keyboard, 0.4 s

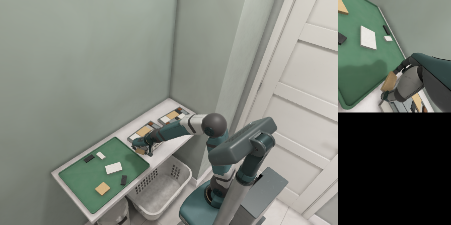R -103 1040 842, 4 98 17, -93 -2 37, 36, tips 16 11 125, 15 79 126, 7 44 67. Base. Camera 1109, 4 65 76, 100 -7 0

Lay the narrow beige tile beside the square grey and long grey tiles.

> d40 f2 w84 i1 e10 j1 x15
